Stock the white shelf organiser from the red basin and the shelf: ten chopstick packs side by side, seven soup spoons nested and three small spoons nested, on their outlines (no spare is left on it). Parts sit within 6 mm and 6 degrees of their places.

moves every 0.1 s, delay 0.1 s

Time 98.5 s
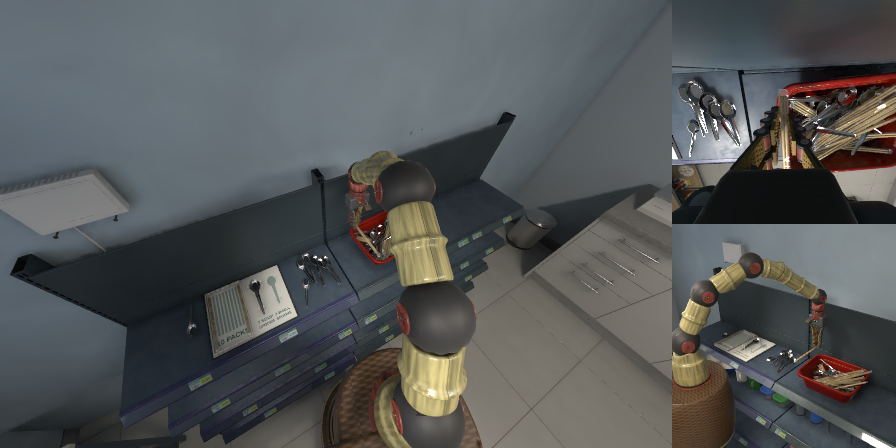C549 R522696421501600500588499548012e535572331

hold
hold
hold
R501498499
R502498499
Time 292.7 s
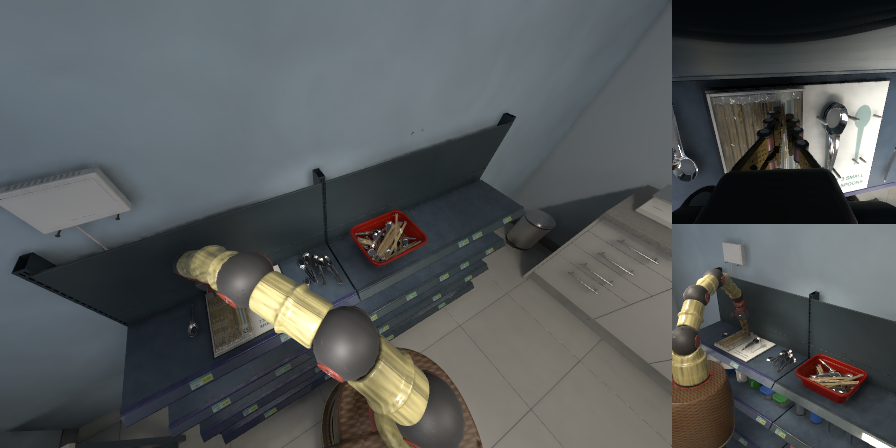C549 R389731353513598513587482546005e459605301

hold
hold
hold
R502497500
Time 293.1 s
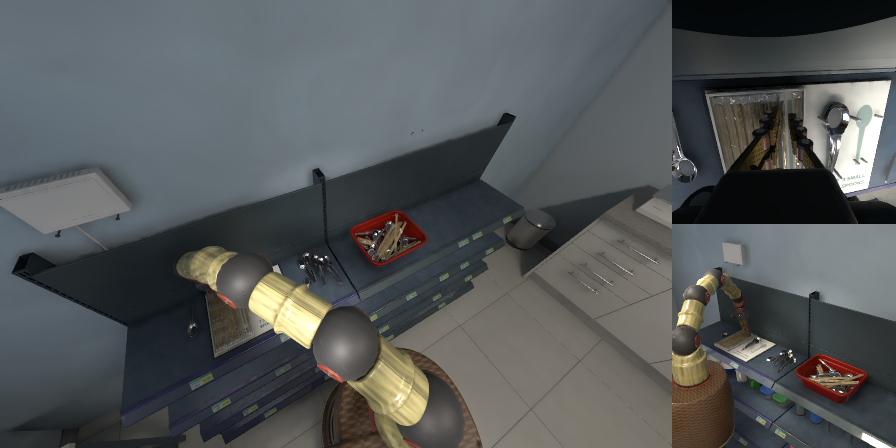C549 R389731353513598513587482547021e458605301

hold
R502493499
R501486499
R501480499
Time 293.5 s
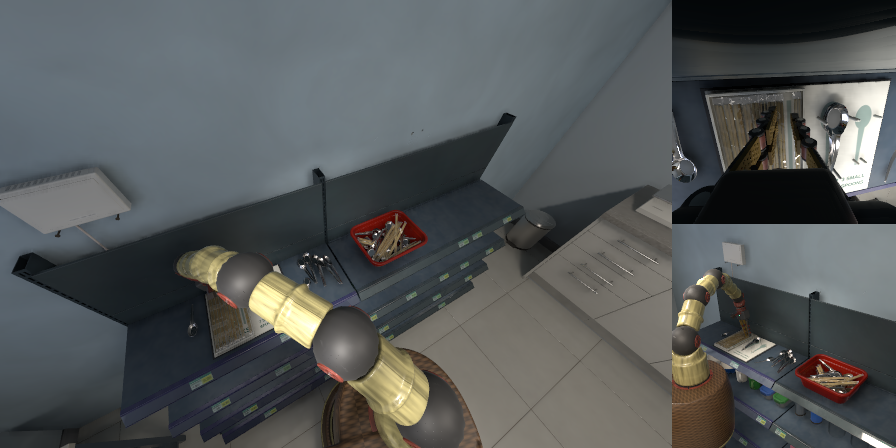C549 R389730353513598513587482547021e459604301

R502480499
R502486498
R501492499
R501497499
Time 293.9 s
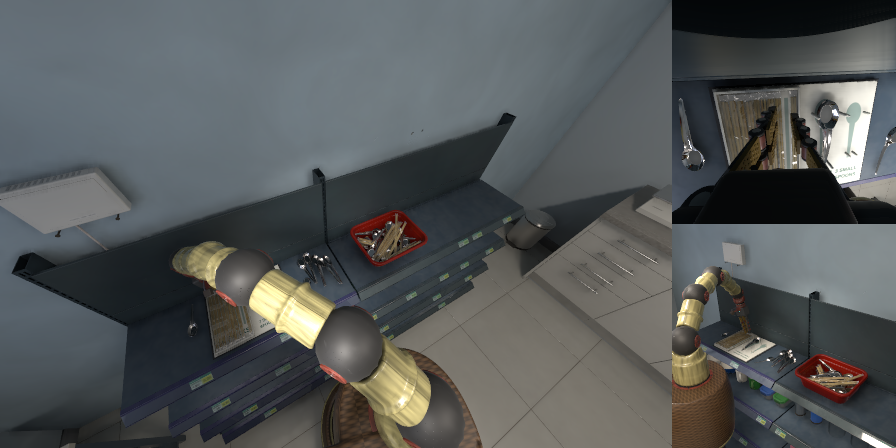C549 R389723353513598513587482547021e460600300

hold
hold
hold
hold
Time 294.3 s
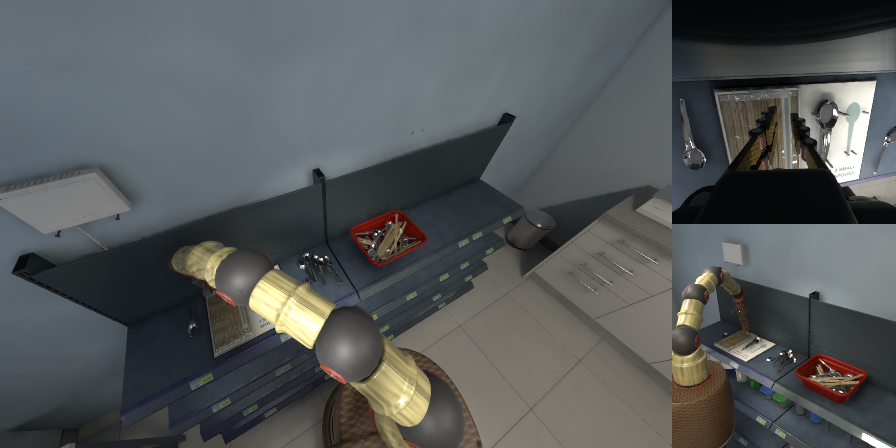C549 R389723353513598513587482547021e460600300

hold
R502498499
R503498499
hold
R502497499
hold
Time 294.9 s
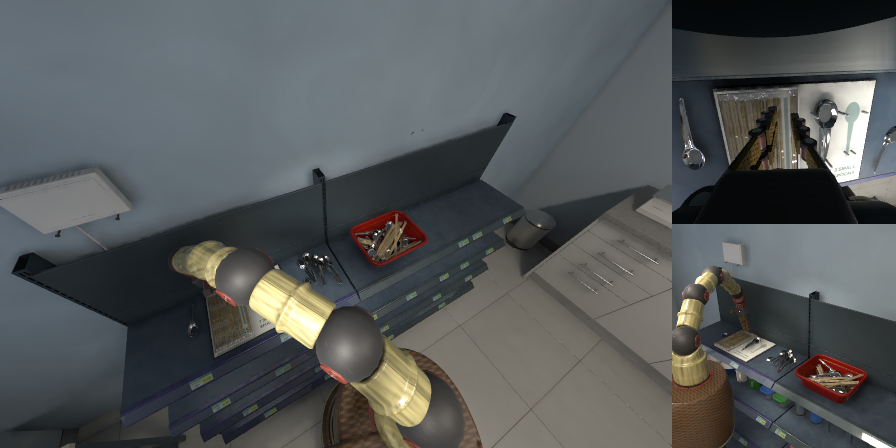C549 R389723353513598513587482547021e460600300

hold
R505489500
R511481503500500500540
R524478510500500501540
R540484515499500501540
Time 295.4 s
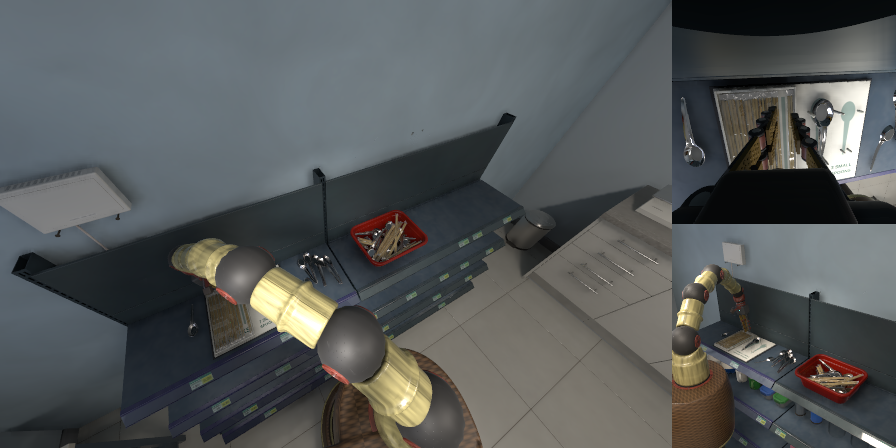C549 R392719354513598513587482547021e464594301

R553487521498500501540
R559490525498500501540
R562491527499500501540
R563492526499500501540
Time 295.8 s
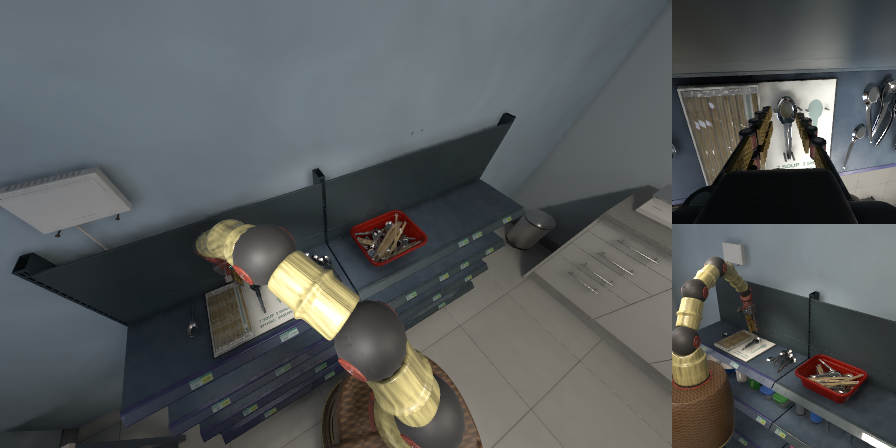C549 R413715364511599511587486547048e477583306

R562491525499500501540
R563491525499500501540
R563491526499501501540
R563491527499501500500
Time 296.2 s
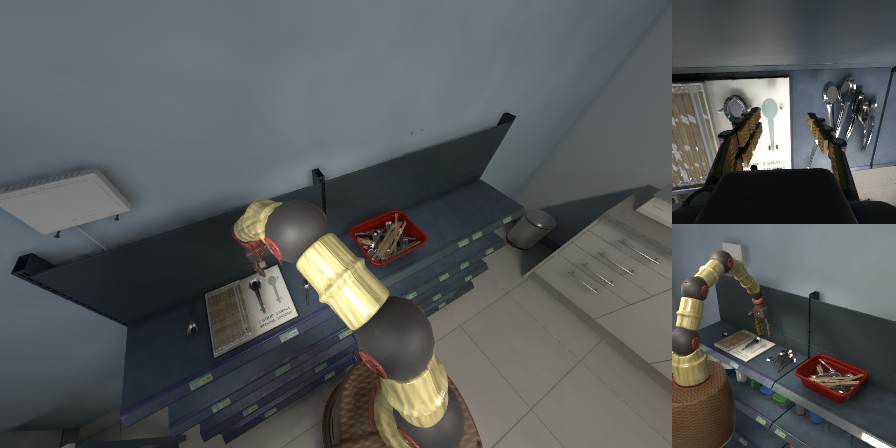C549 R439712375508599509587489547083e492574311

R563490527499500500500
R563491526499500501500
R563491525499500501500
R563491526499500500500
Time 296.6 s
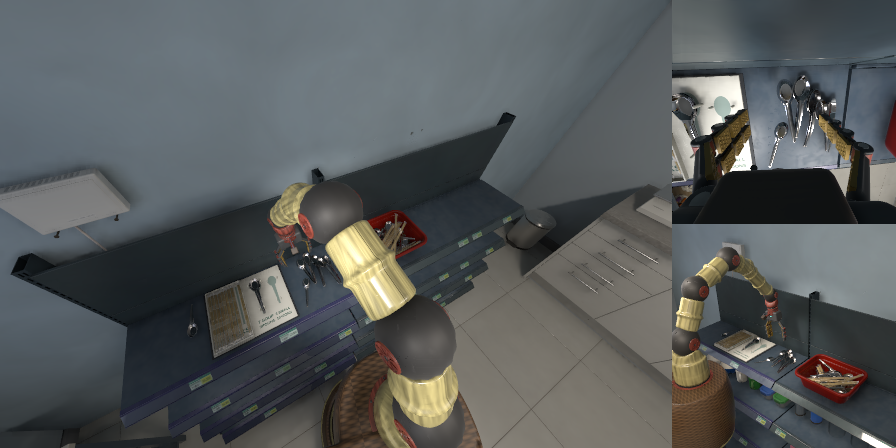C549 R464709386506600507588491547110e506569316

R563491526499500500500
R562491527499500501500
R563491526499500501500
R563492526499501500500
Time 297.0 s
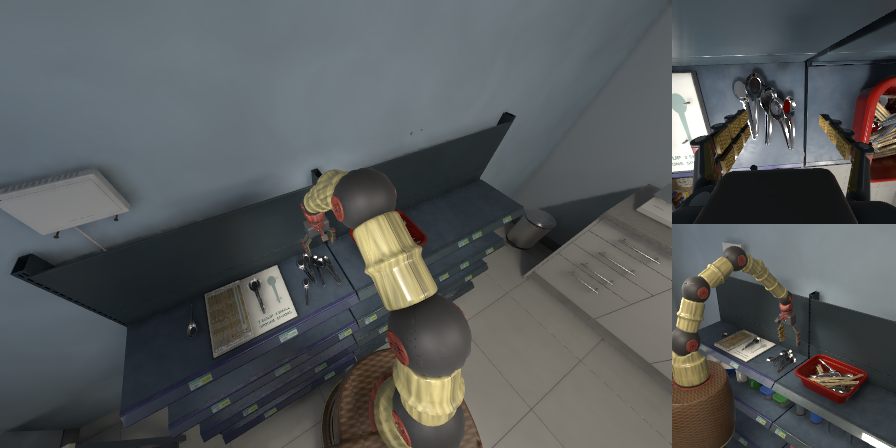C549 R490706398504600505588494548110e519567321

R563493526499501500500
R562494526499500501500
R563495526499500501500
R564497526499500500500
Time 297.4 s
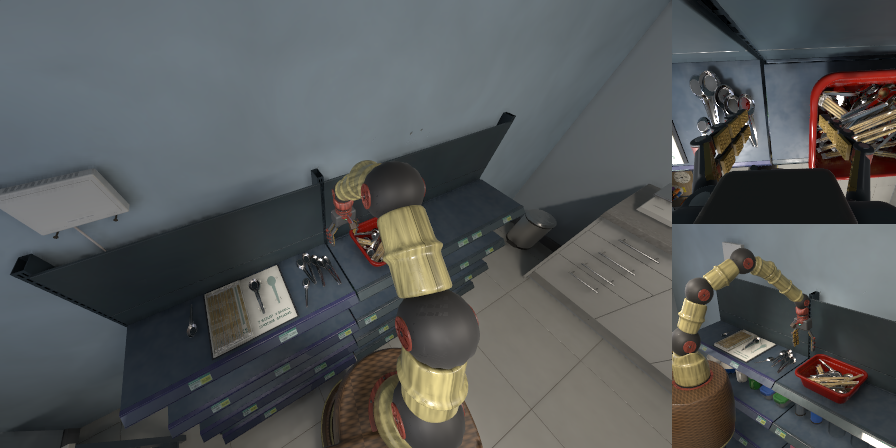C549 R515704409502600503588497548110e532569327

R563499526499501500500
R563499526
R563500526500500500500
R563500526500500500500
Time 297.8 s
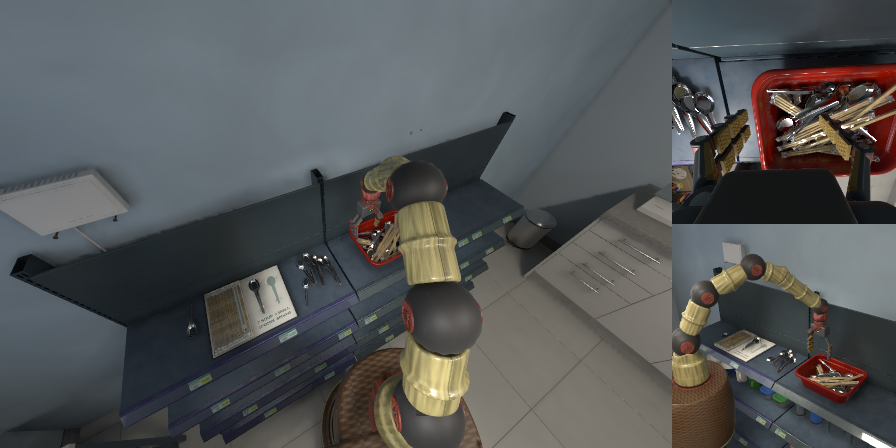C549 R541704421501600501588499547110e545575334

R562500526500500500500
R559501524
R552501521
R543500518500500500500
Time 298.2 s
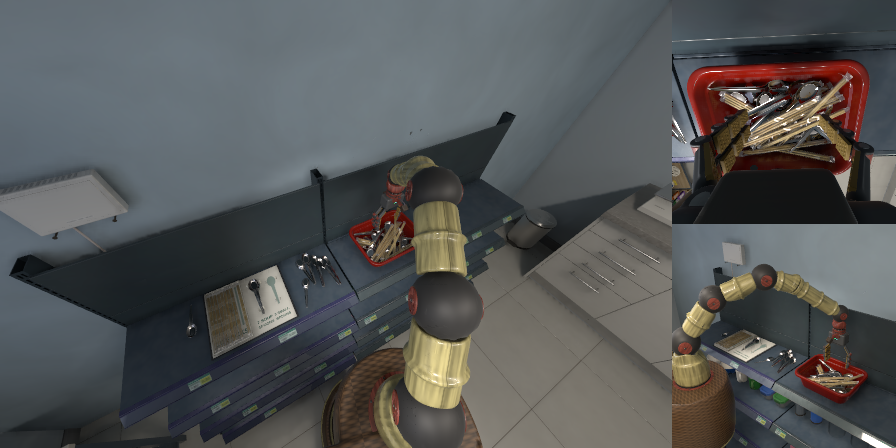C549 R566705431499600500588500547110e557584341

R531498513
R520498508
R509498502
hold
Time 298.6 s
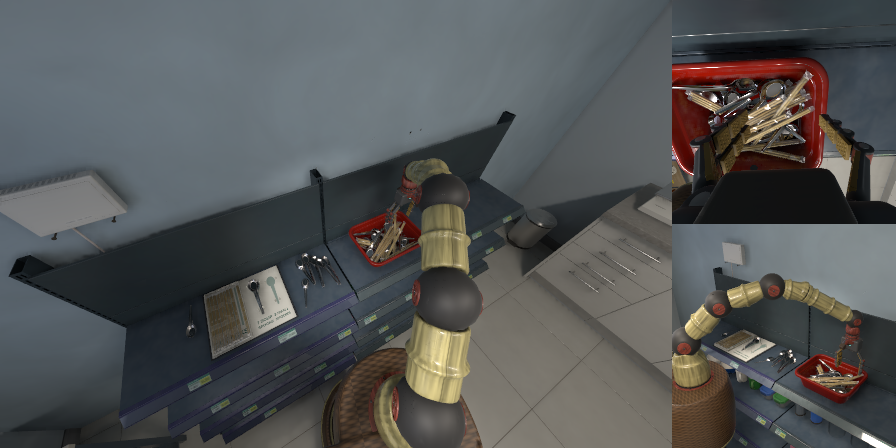C549 R578705437499600500588501548110e562589343

R499498498
hold
hold
hold
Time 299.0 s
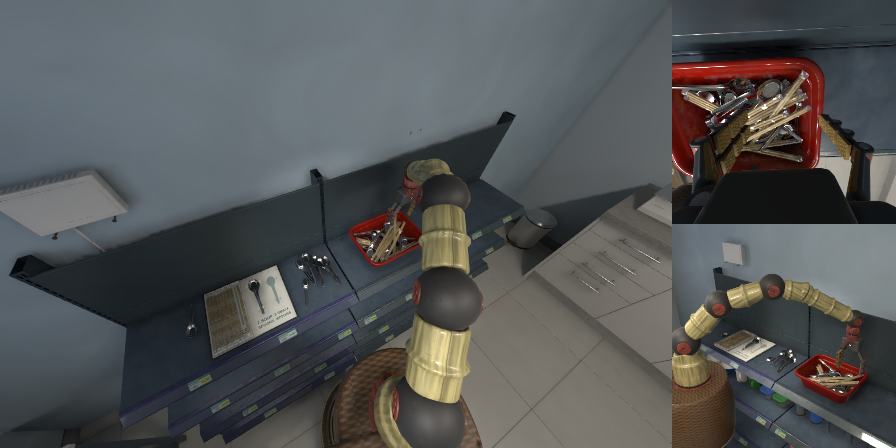C549 R579705437499600500588501548110e562589343

R498499499
R497499498
hold
R498498498
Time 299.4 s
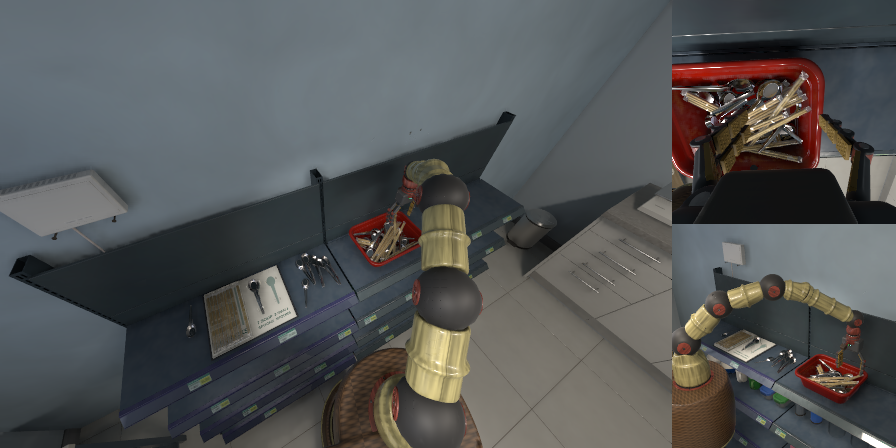C549 R578705437499600500588501548110e562589343

hold
hold
R497497492501506501460
R496496484502512503460
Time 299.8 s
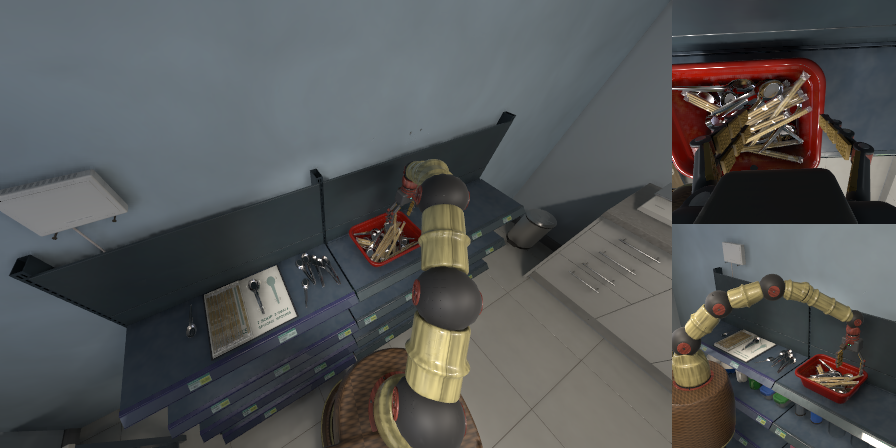C549 R578705436499600500589501545110e562588342

R494495474504519505460
R493495467505524507500
R491495463505528509500
R491495462504530510460
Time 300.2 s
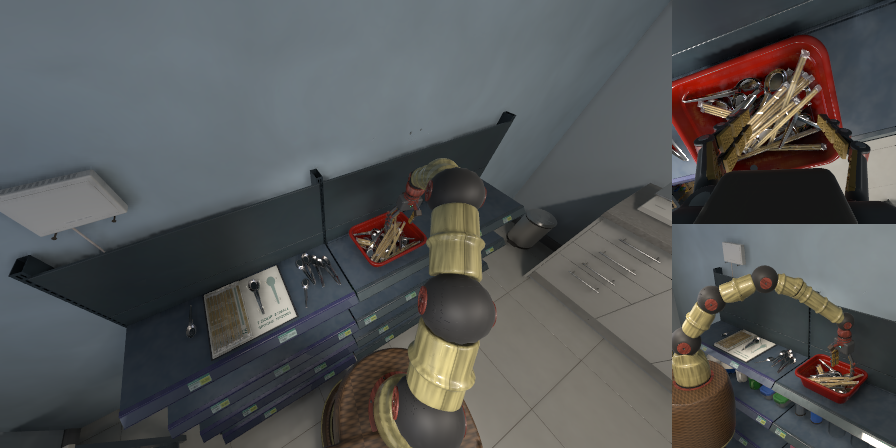C549 R575704424491599509599508513099e563576332

R491495462504530509460
R491495463505530509460
R491496466505530509460
R493497469504528509460
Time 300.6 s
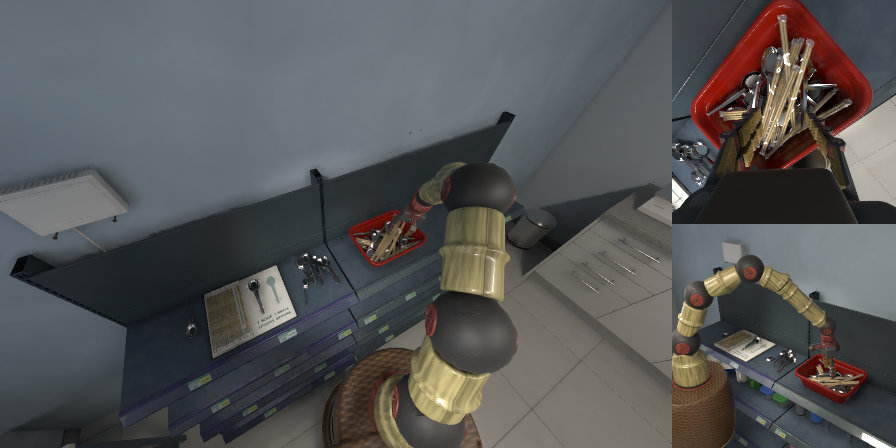C549 R572703410485596522593521470063e563565319

R494504472503520506460
R494513476501510503466
R494521486500503501500
R496522497
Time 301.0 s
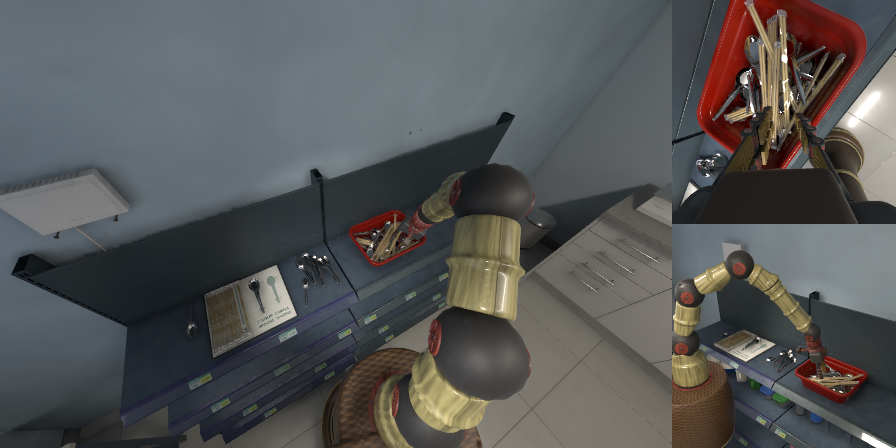C549 R570708402484595528584528454027e563564316

R497521503
R497516504
R498508501
hold
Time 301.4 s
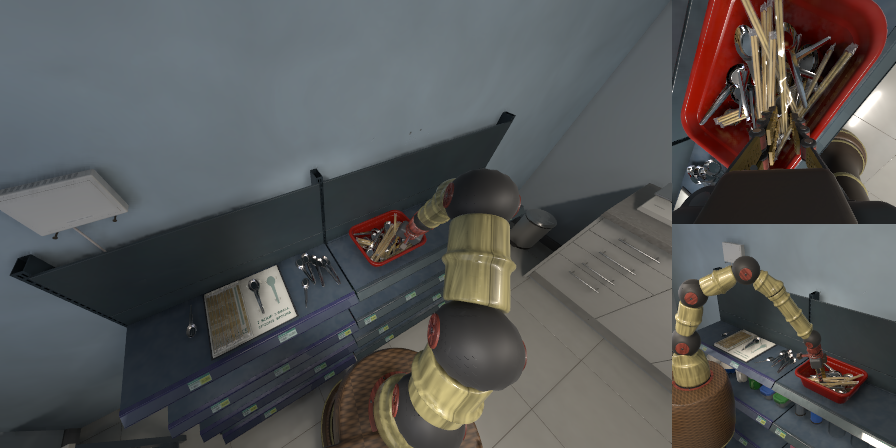C549 R569716402484595527584527454020e563569319

hold
hold
hold
R499499499
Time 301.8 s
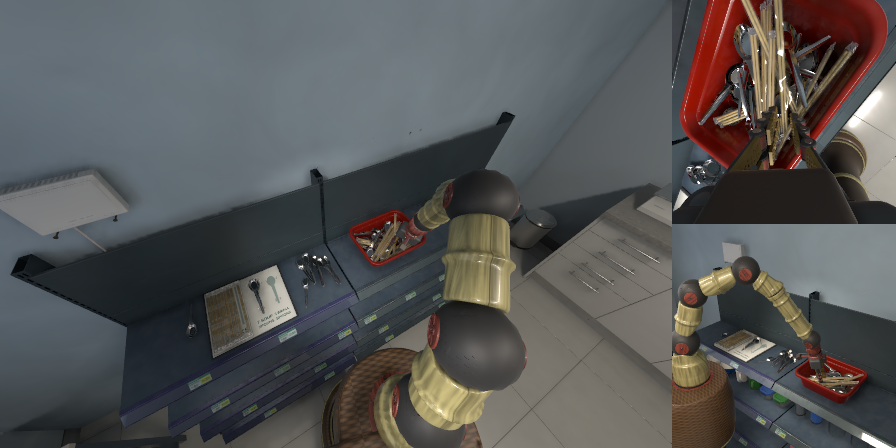C549 R569715403484595528584528454020e563568319

R499500499
R499506502501500501500
R499513505502499502500
R499517506502499502500
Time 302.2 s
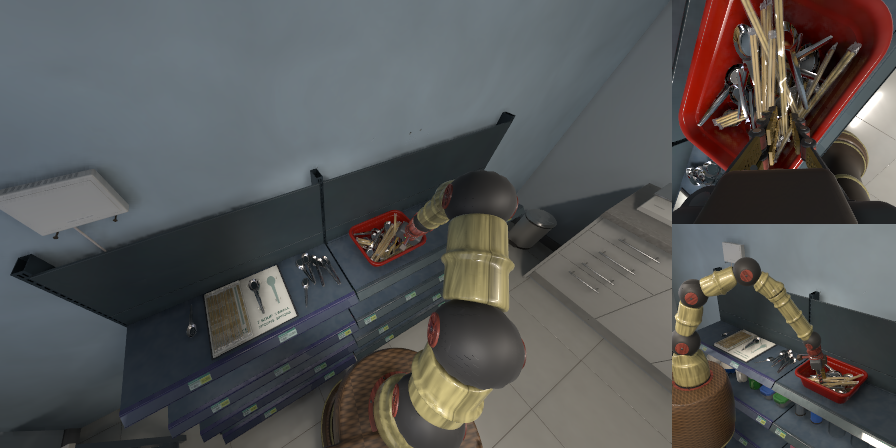C549 R569719404483594528584529455020e564571321

R498517506
R497513504
R497509502
hold
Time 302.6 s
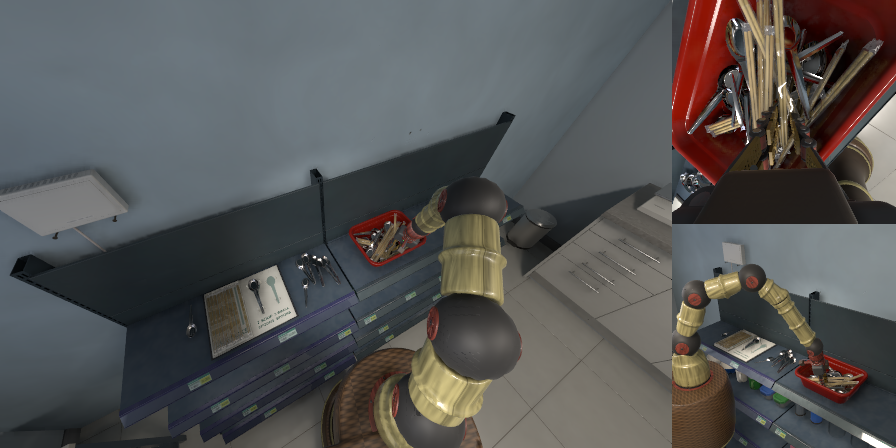C549 R568725406482594529584530455020e565576324

R498501498
hold
R499500498500500500480
hold
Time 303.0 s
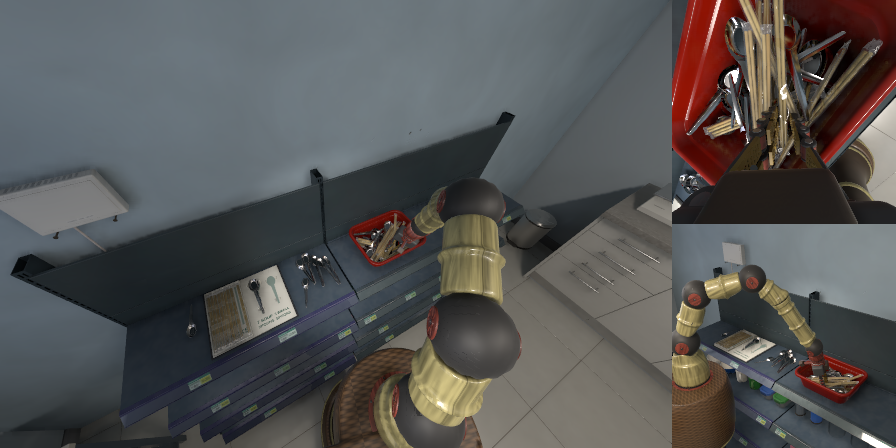C549 R568725407481594530584531455020e565577324

hold
R499500498
hold
hold
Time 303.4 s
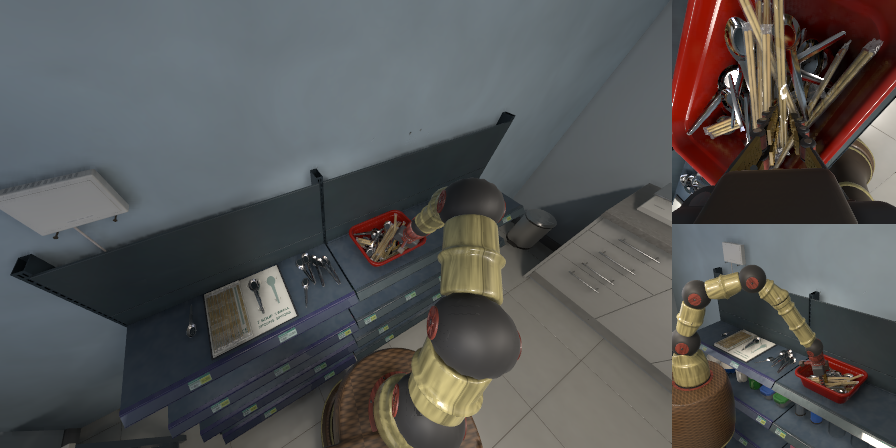C549 R568725407481594530584531455013e565577324

hold
hold
hold
hold
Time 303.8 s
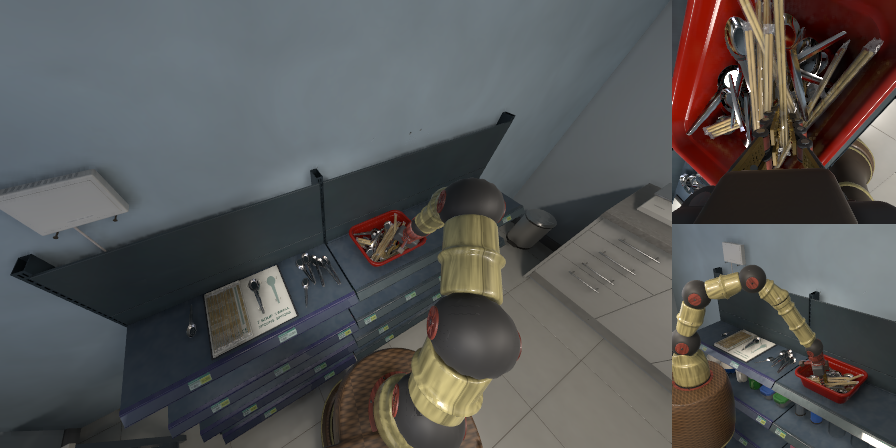C549 R568725407481594530584531455013e565577324

hold
hold
hold
R498496498505500497500
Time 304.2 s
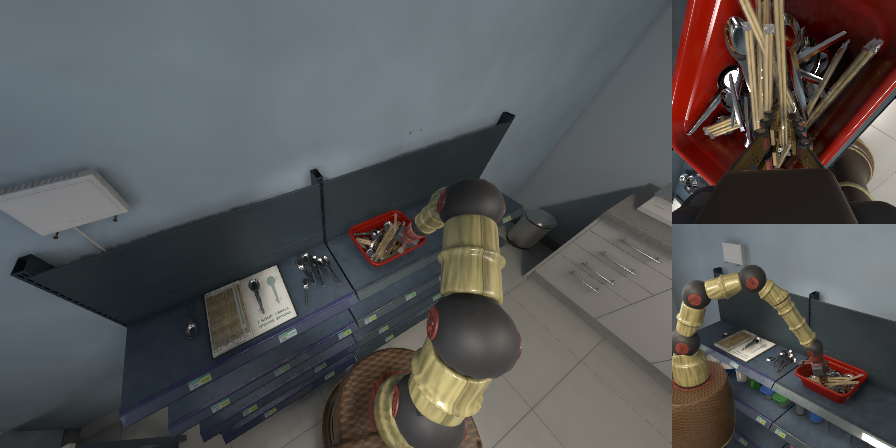C549 R568725407481594530584531455012e565577324

R498492499510500494500
R502487503511501493500
R506484509509501494500
R508479512
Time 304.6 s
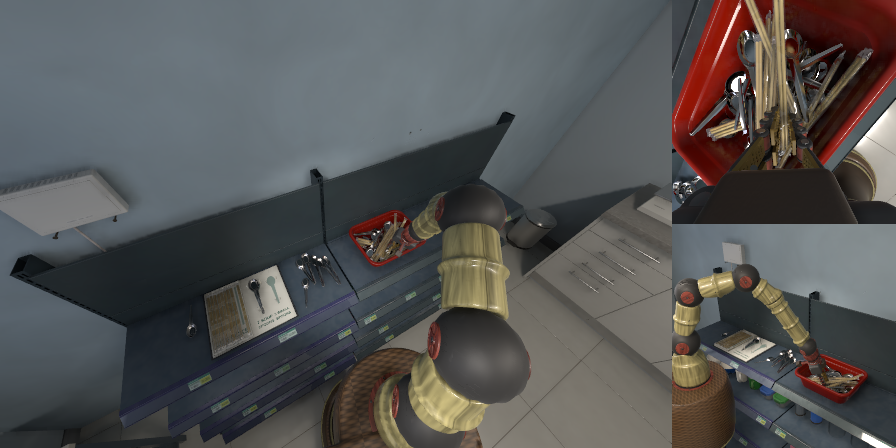C549 R569721409489590542586529459012e562576318

R507475511500500498500
R504477506493500499500
R500481500488501498500
R498485497486502497500
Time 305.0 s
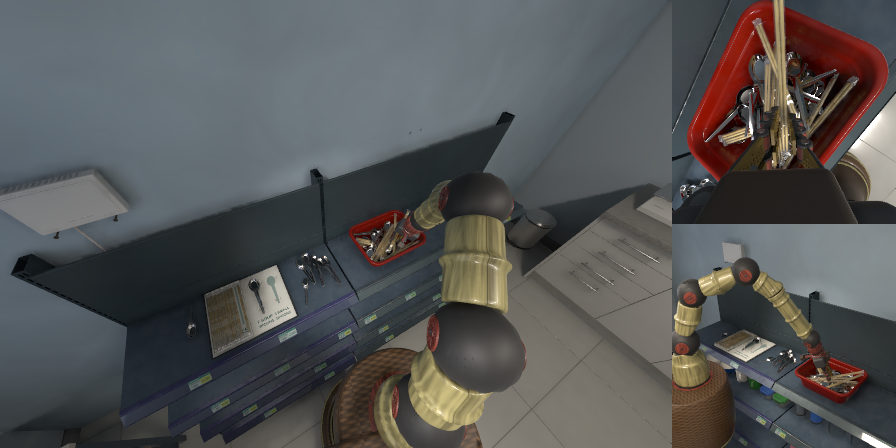C549 R571713412491593535587524457012e561567322

R497484496484502497500
R494480494478502496500
R492476493474500494500
R491480494481489494500
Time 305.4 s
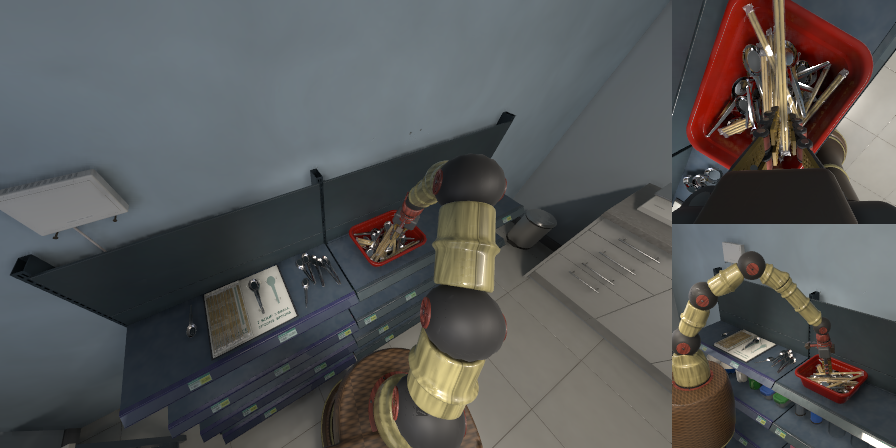C549 R569705410497600507587506451012e558566328

R491487495492475496500
R490492494498468499500
R488492493500467500500
R487493494500467500500
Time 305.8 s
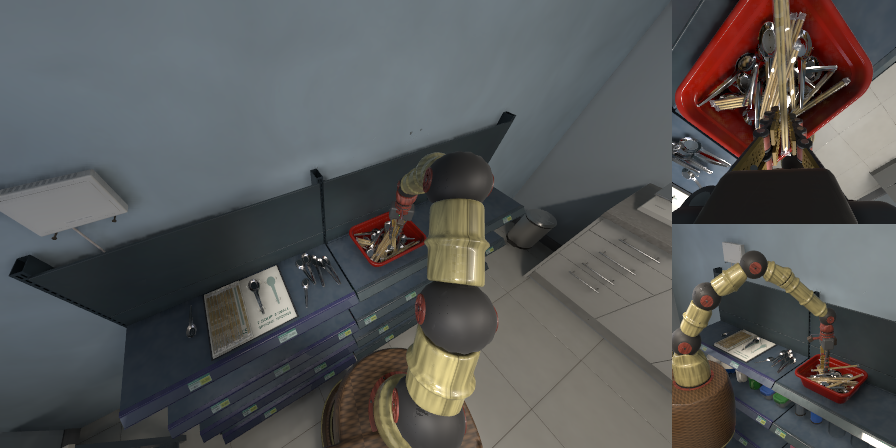C549 R565701408500600500599500489012e555565327

R486495495500467500500
R486496496500468500500
R486498496500471500500
R489497496500478500500
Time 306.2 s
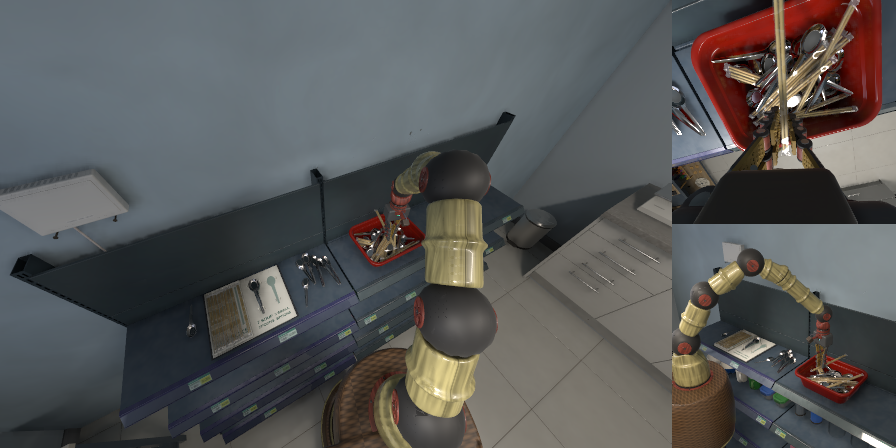C549 R560700407500600500594500535012e552564326

R493498496500486500500
R497497497500493500500
hold
hold
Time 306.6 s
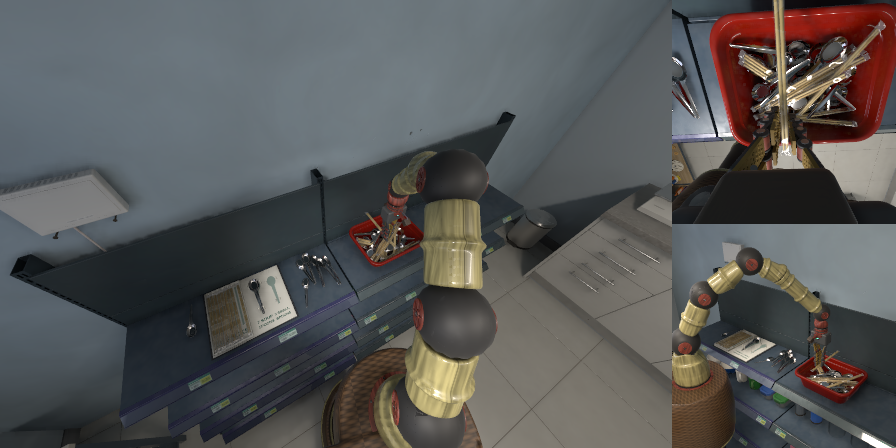C549 R558700406500600500588500547012e551563326

hold
R491499495
R480501489
R467502481500499500500
R458502475
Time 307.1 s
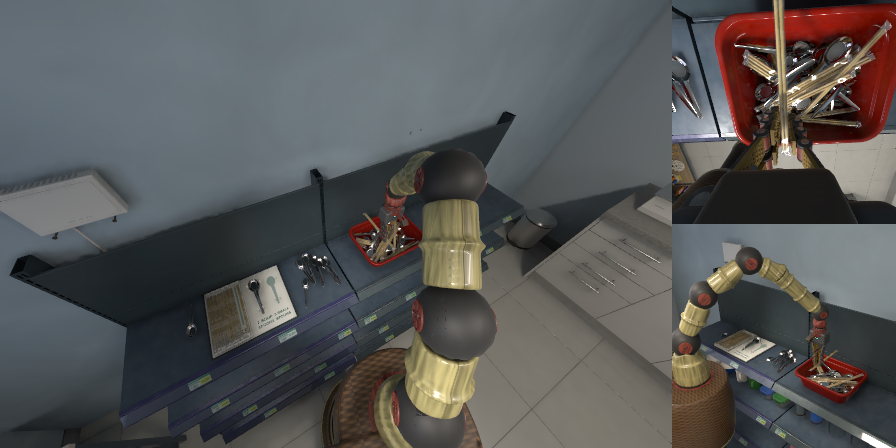C549 R553701404500600500588500547012e547562323

R448503471
R442504468
R440506467
R440506467
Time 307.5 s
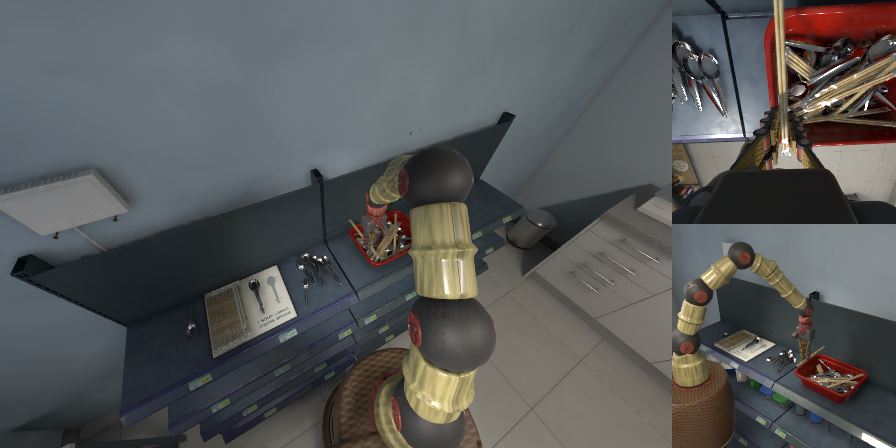C549 R531703392501600500588499547012e537558318

R440505467
R441505466
R441505466
R441505467
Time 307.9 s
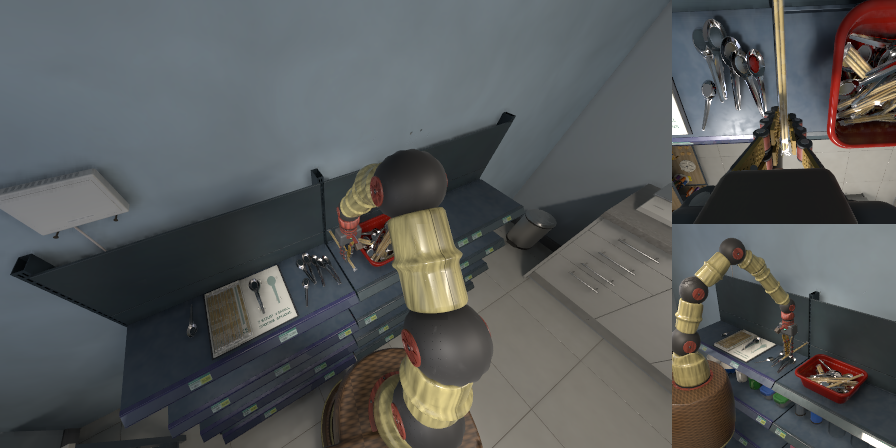C549 R506706378501600500588499547012e525556312

R441505467
R441506466
R440505467
R440505467
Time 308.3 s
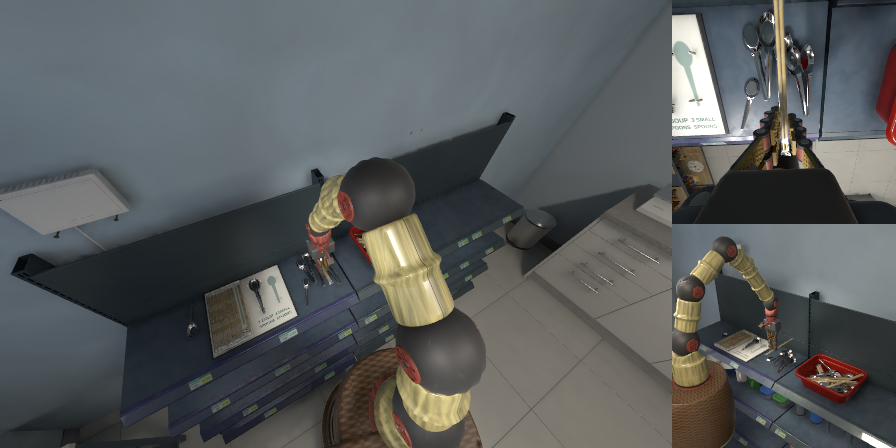C549 R481709365501600500588499547012e512557307

R441505467
R441506467
R441505467500500502500
R441505467
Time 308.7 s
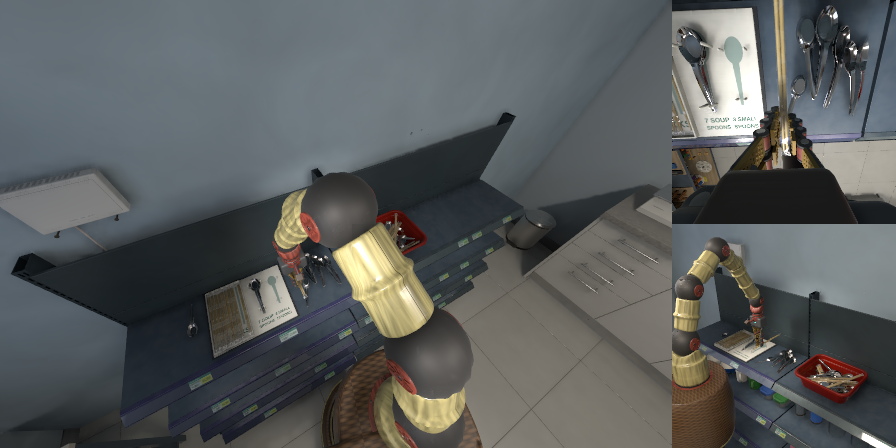C549 R457711351501600500588499547012e498560302

R440505467
R440505467
R440505468
R442505468
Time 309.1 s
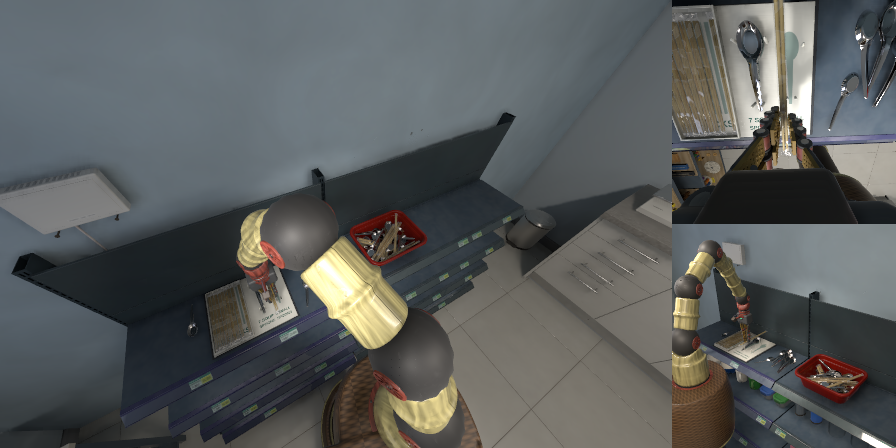C549 R432714338501600500588499547012e485566296

R449505472
R458505476
R470509483
R481513489
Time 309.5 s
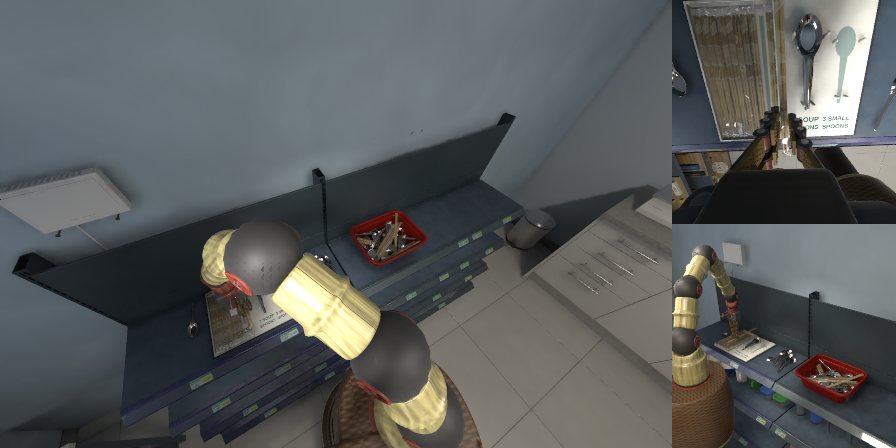C549 R412717327501600500588499547012e475572291

R491516495
R497515498
R500509499
hold
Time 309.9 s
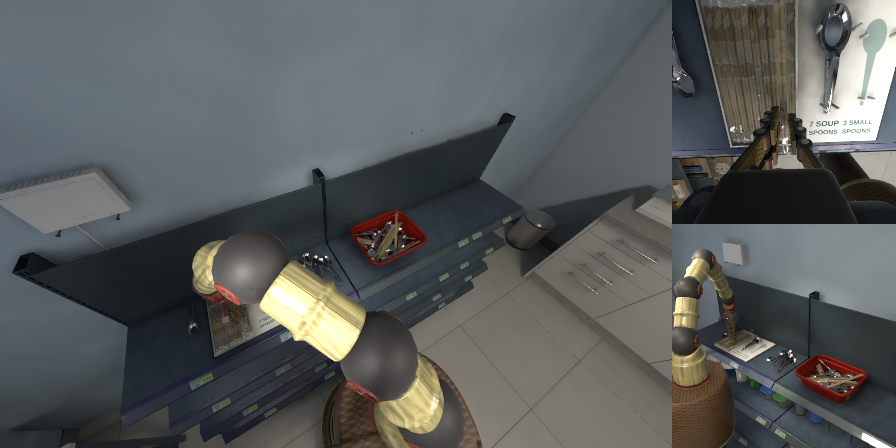C549 R408724325500600500588500547012e471577292

hold
hold
hold
hold
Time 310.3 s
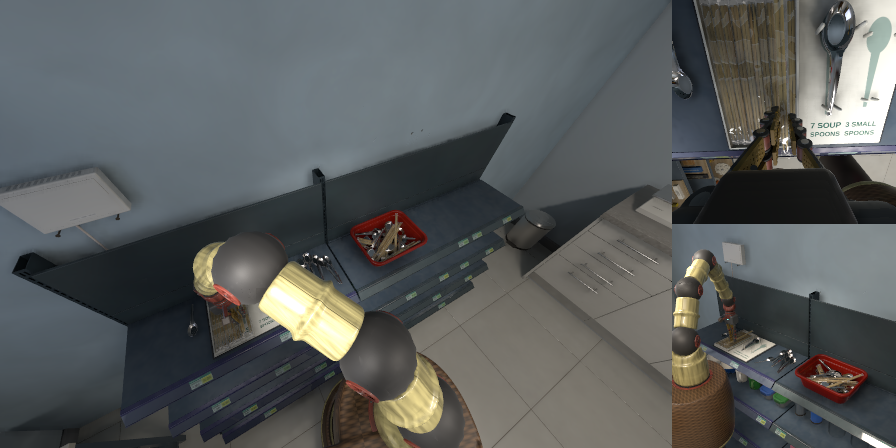C549 R408724325500600500588500547012e471577292

hold
hold
R502497499
R503497499
hold
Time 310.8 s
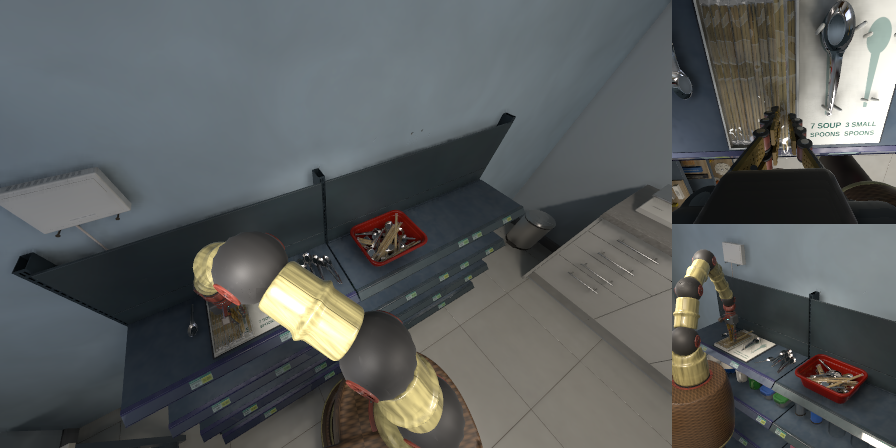C549 R408724325500600500588500547012e471577292

hold
hold
R502504501
R502510502499500500500
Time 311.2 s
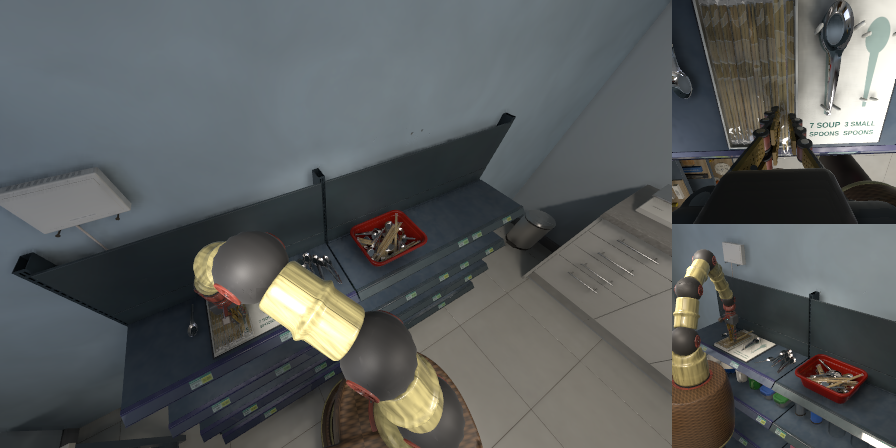C549 R408725325500600500588500547012e471577292

R502513501
R501511500
R501509499
R501506499501500501510
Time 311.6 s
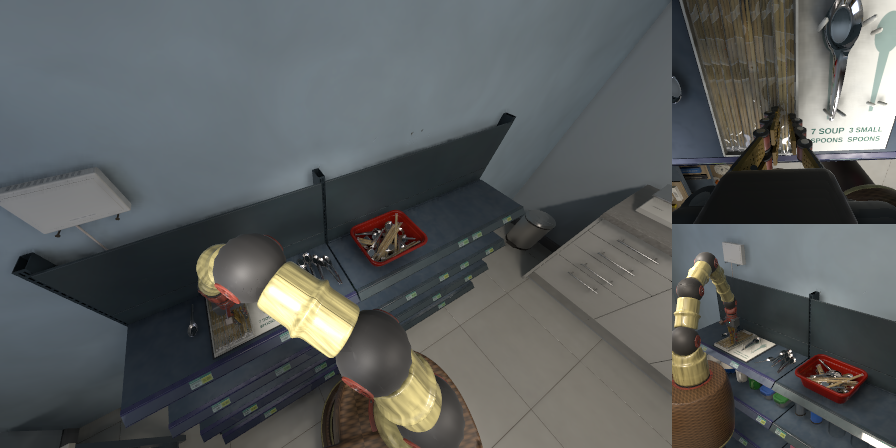C549 R408731325500600499588500547012e469581294

R501502499501500501508
hold
hold
hold
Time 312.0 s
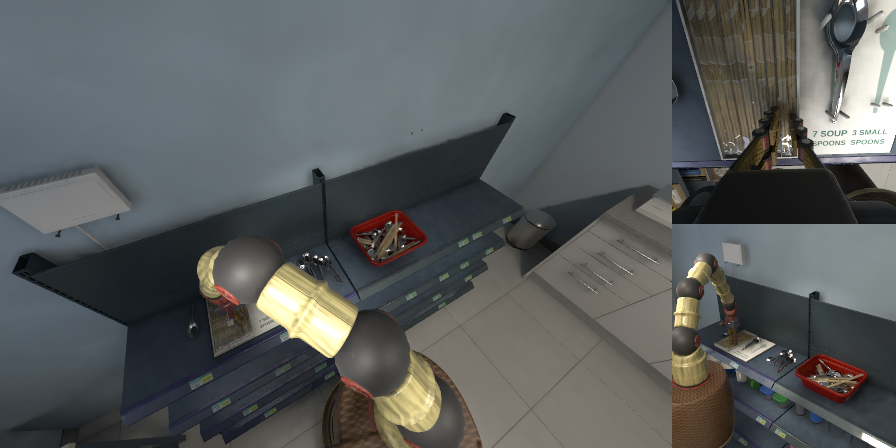C549 R408732325500600500588501547020e469581294

hold
R502497500
R502490500
R502483499
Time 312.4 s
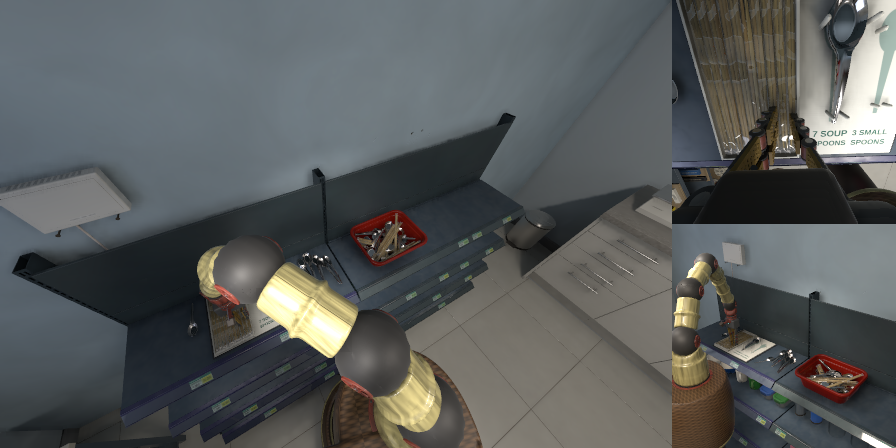C549 R408731325500600499588501547020e470581294

R501479499
R502482498
R501489499
hold
